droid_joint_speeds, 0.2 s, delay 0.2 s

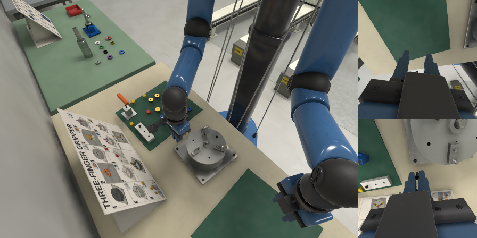R joints -31 22 69 0 -91 -146, 503 35 124, 1 0 -100, 6 100 0, 9. L joints 27 19 93 0 -111 -56, 490 426 223, 0 0 -100, -48 -88 0, 35. Torso joints 834. Base. Camera 730 320 763, -37 -44 -82, -72 69 -5

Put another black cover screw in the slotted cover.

[-0.31, 0.21, -0.20, 0.02, -0.05, -0.45, 0.94, 0.00, 0.00, -0.01, 0.00, 0.00, 0.00, 0.63, 0.000, 0.000, 0.000, 0.00]
